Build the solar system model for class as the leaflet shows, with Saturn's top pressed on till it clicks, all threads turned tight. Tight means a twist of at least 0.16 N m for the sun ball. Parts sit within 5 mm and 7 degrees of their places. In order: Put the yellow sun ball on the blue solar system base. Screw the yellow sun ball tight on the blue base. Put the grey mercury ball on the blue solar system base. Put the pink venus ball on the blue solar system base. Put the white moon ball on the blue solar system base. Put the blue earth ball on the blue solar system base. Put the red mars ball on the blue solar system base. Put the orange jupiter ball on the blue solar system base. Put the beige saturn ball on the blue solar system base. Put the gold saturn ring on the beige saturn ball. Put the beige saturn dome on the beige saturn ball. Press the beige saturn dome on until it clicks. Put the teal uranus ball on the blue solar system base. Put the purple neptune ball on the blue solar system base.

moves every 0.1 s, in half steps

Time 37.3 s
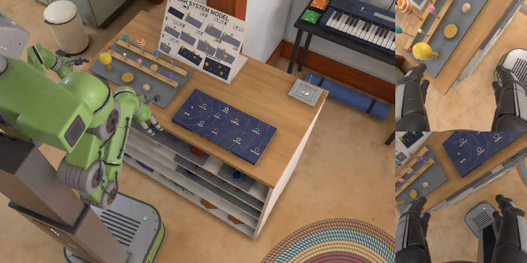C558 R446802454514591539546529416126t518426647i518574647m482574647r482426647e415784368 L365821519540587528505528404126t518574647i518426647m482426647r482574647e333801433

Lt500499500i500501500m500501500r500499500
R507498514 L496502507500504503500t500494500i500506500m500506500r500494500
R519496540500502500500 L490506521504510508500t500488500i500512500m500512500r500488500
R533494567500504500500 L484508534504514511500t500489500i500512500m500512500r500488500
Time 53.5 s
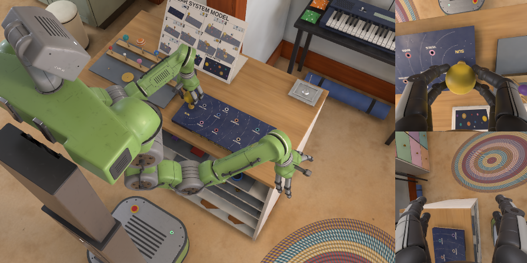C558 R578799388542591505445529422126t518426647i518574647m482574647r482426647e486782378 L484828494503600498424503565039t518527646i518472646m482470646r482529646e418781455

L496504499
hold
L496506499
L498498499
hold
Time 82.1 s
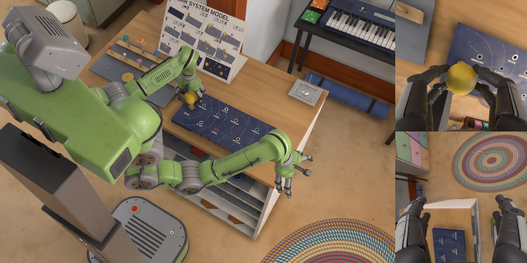C558 R578799389542591504445529422126t518426647i518574647m482574647r482426647e486782378 L485829494500600500597500478040t519528646i518472646m482472646r482528646e419775454

L497496497500614500500
L497496497500612500500
L497498497500612500500
L496498499500606500500
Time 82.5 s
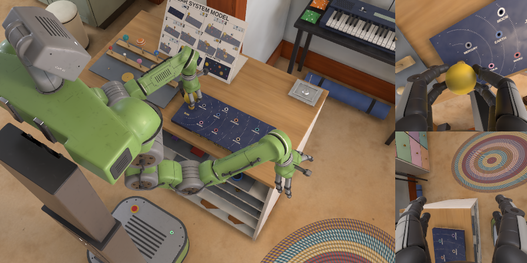C558 R578799389542591504445529422126t518426647i518574647m482574647r482426647e487782378 L485829494500600500542500409040t519528646i518471646m482471646r482528646e419773454

L496498499498568499500
L496498499498526499500
L497496497500504500500
hold
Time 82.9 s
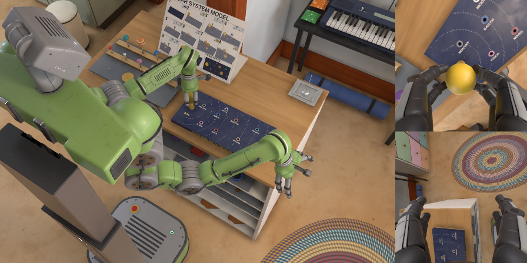C558 R578799388542591505445529422126t518426647i518574647m482574647r482426647e487782378 L485829494500600500512500401040t519527646i518471646m482471646r482528646e419772454

hold
Lt499493498i501511497m501511497r501489497
Lt500497499i500504499m500504499r500496499
Lt500501500i500499500m500499500r500501500
L496498499500492500500i500499500m500499500
L496498499498454499500t500502500i500499500m500499500r500502500
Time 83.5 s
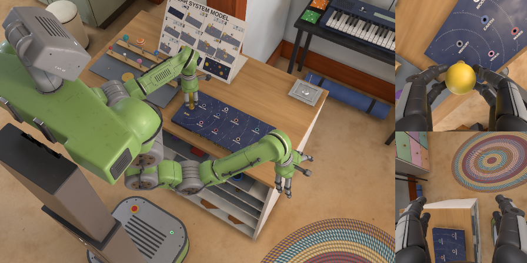C558 R578799388542591505445529422126t518426647i518574647m482574647r482426647e486782378 L485829494500600500514500401044t519529646i518469646m482469647r482529646e419772454

L496498499498414499500t500503500i500498500m500498500r500503500
L497498500500392500500t500506500i500496500m500495500r500506500
L497498500500388500500i500495500m500496500
L497498500500386500500i500497500
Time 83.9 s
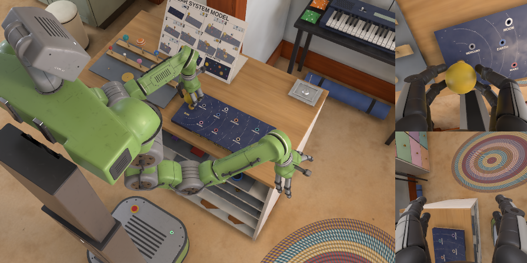C558 R578799388542591505445529422126t518426647i518574647m482574647r482426647e487782378 L485829494500600500574500433053t519534646i518465646m482465647r482533646e419774454

L497498500500386500500i500499500
L498498499500388500500
L497500497500388500500
L496498499500388500500
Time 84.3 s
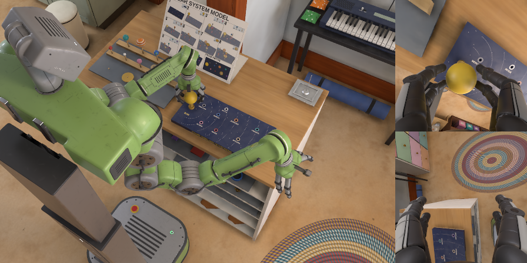C558 R578799388542591505445529422126t518426647i518574647m482574647r482426647e487782378 L485829494500600500600500508055t519535646i518464646m482465647r482535646e419776454

L497498500500388500500
L497498500500388500500
L498500499500388500500
L498498499500386500500
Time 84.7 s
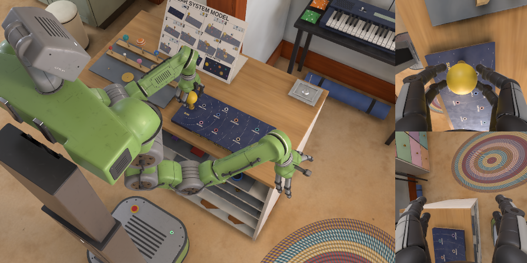C558 R578799388542591505445529422126t518426647i518574647m482574647r482426647e487782378 L485829494500600500563500578055t519535646i518464646m482465647r482535646e419778454

L497498497500386500500
L496498499500388500500
L497498500498388499500
L497498500498386499500
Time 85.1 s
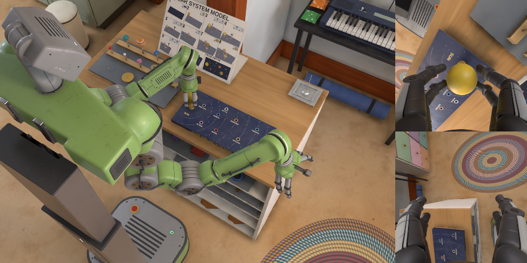C558 R578799388542591505445529422126t518426647i518574647m482574647r482426647e487782378 L485829494500600500486500599055t519535646i518464646m482465647r482535646e419779454

L497500500500386500500
L498498499500388500500
L498498499500388500500
L496500499498388499500
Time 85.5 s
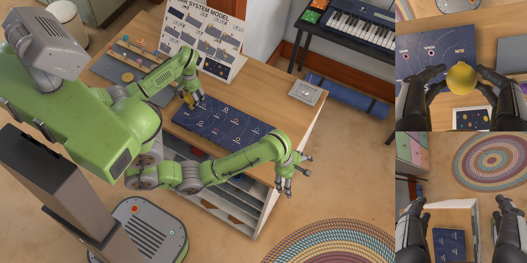C558 R578799388542591505445529422126t518426647i518574647m482574647r482426647e487782378 L485829494500600500418500558055t519535646i518464646m482465647r482535646e420780454

L496498499498388499500
L497498500500388500500
L497498500500386500500
L497498497500386500500
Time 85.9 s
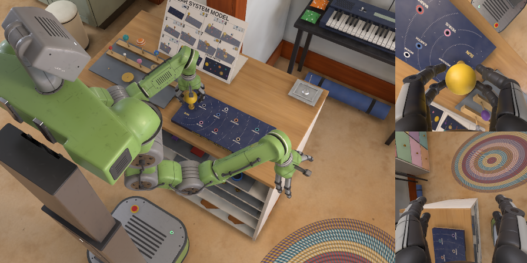C558 R578799388542591505445529422126t518426647i518574647m482574647r482426647e487782378 L485829494500600500402500480055t519535646i518464646m482465647r482535646e420781455

L496498499498386499500
L497498500500388500500
L497498500500396500500
L497498497500432500500
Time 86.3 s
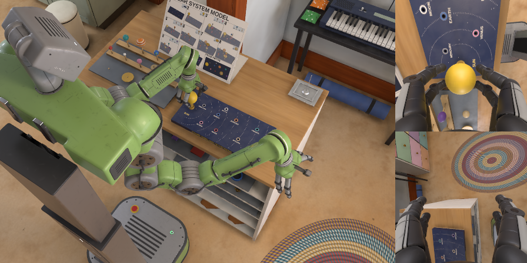C558 R578799388542591505445529422126t518426647i518574647m482574647r482426647e487782378 L485829494500600500445500416055t519535646i518464646m482465647r482535646e420781455

hold
hold
hold
Lt499495500i500505500m500505500r500496500
hold
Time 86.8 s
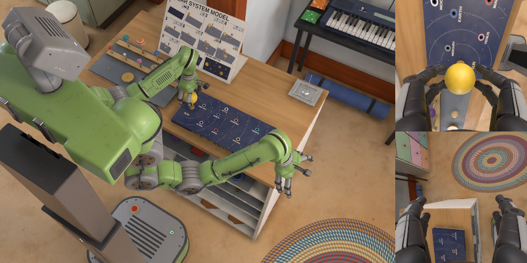C558 R578799388542591505445529422126t518426647i518574647m482574647r482426647e487782378 L485829494500600500455500411053t519534646i518465646m482465647r482534646e420782455

Li500505500m500505500r500496500
Lt500495500i500505500m500505500r500496500
Li500500501m500499500r500496500
Lt500495500i500499500m500499500r500496501
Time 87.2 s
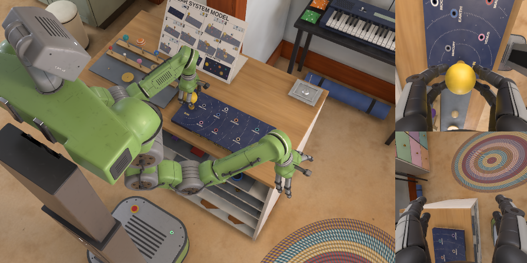C558 R578799389542591505445529422126t518426647i518574647m482574647r482426647e487782378 L485829494500600500455500411044t518529647i518468647m482469647r482530646e420781455

Lt500501500r500496501
Lt500498500i500506499m500507499r500497500
Lt500494498i500514497m500514497r500492497
Lt500489497i500518496m500518496r500486496
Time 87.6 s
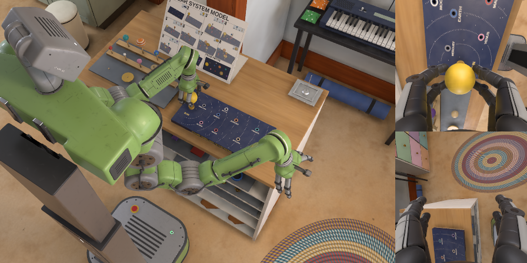C558 R578799388542591505445529422126t518426647i518574647m482574647r482426647e487782378 L485829494500600500455500411043t518528647i518469647m482469647r482528647e420781455

Lr500486496
Li500515496r500486496
Lt500490497m500514496
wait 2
L497498500500544500500
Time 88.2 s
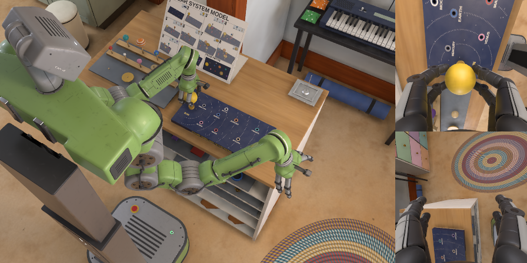C558 R578799388542591505445529422126t518426647i518574647m482574647r482426647e486782378 L485829494500600500455500411041t519527646i518470646m482470646r482527646e420782455

L497498500500590500500
L498498499500610500500
L498498499500612500500
L497498497500614500500
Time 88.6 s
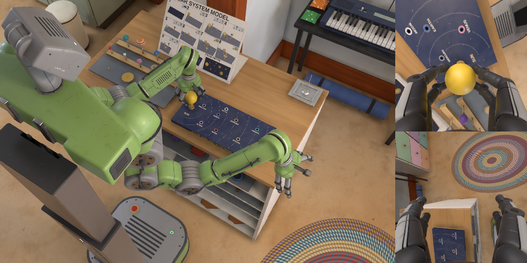C558 R578799388542591505445529422126t518426647i518574647m482574647r482426647e487782378 L485829494500600500412500452040t519527646i518471646m482471646r482527646e420781455

L497498497500614500500
L497498497500612500500
L497498497500612500500
L498498496500614500500
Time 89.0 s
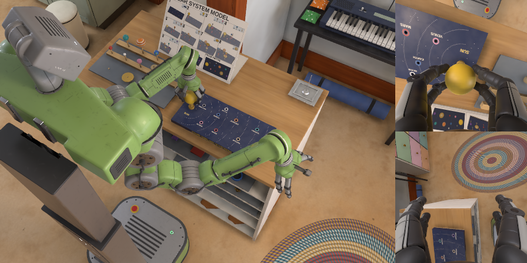C558 R578799389542591505445529422126t518426647i518574647m482574647r482426647e487782378 L485829495500600500408500540040t519527646i518471646m482471646r482527646e420780454

L498498496500614500500
L498498496500614500500
L497498497500612500500
L495498496500614500500
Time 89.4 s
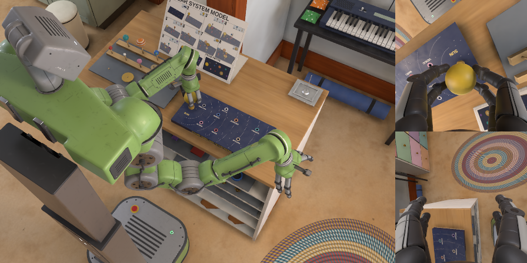C558 R578799389542591504445529422126t518426647i518574647m482574647r482426647e487782378 L485829495500600500467500594040t519527646i518471646m482471646r482528646e420779454

L497498495500612500500
L497498495500612500500
L495496496498614499500i500513497m500513497
L495496496498614499500
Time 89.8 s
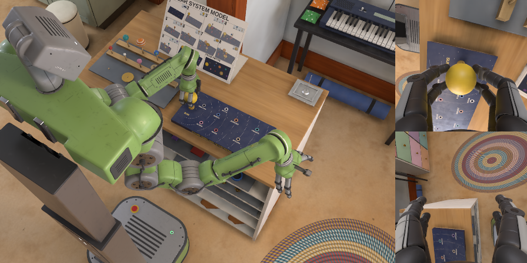C558 R578799389542591504445529422126t518426647i518574647m482574647r482426647e487782378 L485829495500600500546500589040t519528646i518471646m482471646r482528646e419778454

L495498496500612500500
L495498496500612500500e500496500
L495498496500612500500
L495498496500612500500
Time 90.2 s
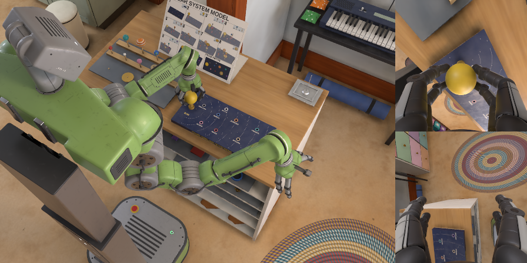C558 R578799388541591505445529422126t518426647i518574647m482574647r482426647e487783378 L485829494500600500596500528040t519528646i518471646m482471646r482528646e419777454

L495498496500614500500
L497498497500614500500
L496498499500614500500
L496496499500612500500
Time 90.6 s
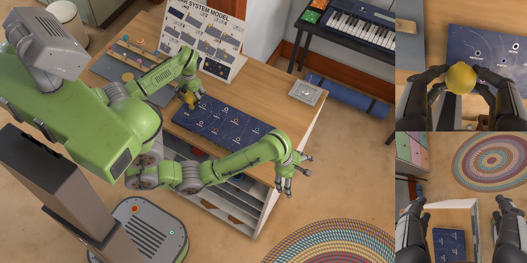C558 R578799389542591505445529422126t518426647i518574647m482574647r482426647e487783378 L485830494500600500591500459040t519528646i518471646m482471646r482528646e419775454

L496498499500612500500
L496498499500614500500
L496496499500606500500
L496496499500568500500
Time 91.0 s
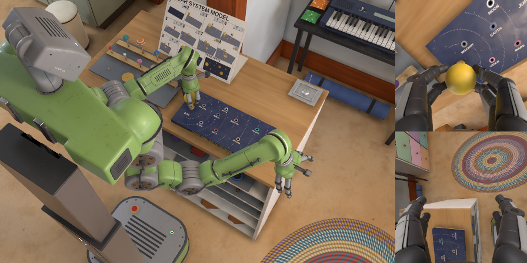C558 R578799388542591505445529422126t518426647i518574647m482574647r482426647e487783378 L485830494500600500533500406041t519528646i518471646m482471646r482528646e419773454

hold
L497496497500504500500
hold
Lt500492498i501510498m501510498r501489498
Lt500497499i500504499m500504499r500496499
Lt500501500i500499500m500499500r500501500
Lt500502500i500499500m500499500r500502500
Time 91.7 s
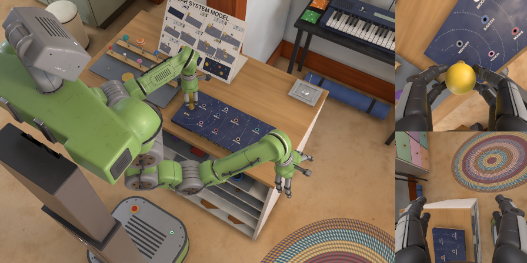C558 R578799388542591505445529422126t518426647i518574647m482574647r482426647e487783378 L485829494500600500513500401043t519528646i518469646m482470646r482528646e419772454

L496498499501492498500t500502500i500499500m500499500r500502500
L497498500501454498500t500503500i500498500m500498500r500502500
L497498500500414500500t500505500i500496500m500496500r500505500
L497498500498392499500i500495500m500496500r500505500
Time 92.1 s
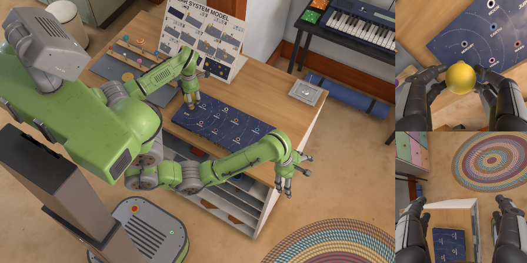C558 R578799388542591505445529422126t518426647i518574647m482574647r482426647e487783378 L485829494500600500543500410049t519532646i518467646m482467646r482531646e419773454

L496500499500388500500t500503500i500497500
L496500499500388500500i500499500m500499500
L498498499500388500500t499501500
L498498499500388500500r500501500
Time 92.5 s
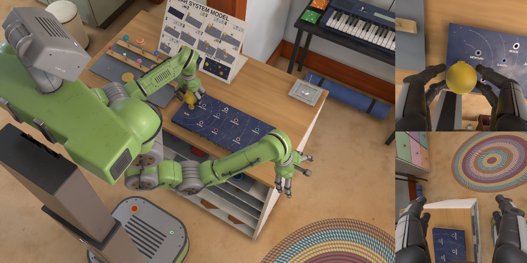C558 R578799388542591505445529422126t518426647i518574647m482574647r482426647e487783378 L485829494500600500595500468054t519535646i518464646m482465646r482535646e419775454

L498498499500386500500
L497498500500386500500
L496498499500388500500
L496498499500388500500
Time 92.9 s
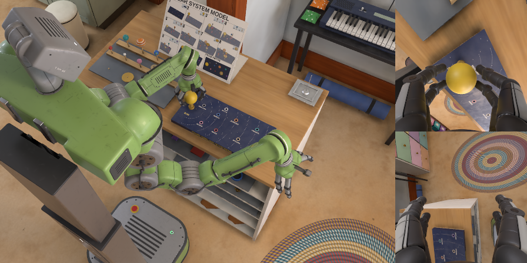C558 R578799388542591505445529422126t518426647i518574647m482574647r482426647e487783378 L485829494500600500588500547055t518535646i518464646m482465646r482535646e419777454

L497500500500388500500
L497498500500388500500
L497498500500386500500
L497498497500388500500
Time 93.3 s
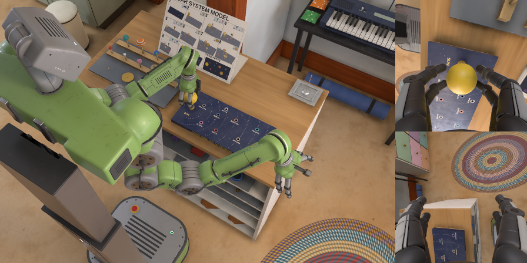C558 R578799388542591505445529422126t518426647i518574647m482574647r482426647e487783378 L485829494500600500526500596055t518535646i518464646m482465646r482535646e419779454

L497498497498388499500
L498498499498388499500
L497500500500386500500
L497498500500386500500
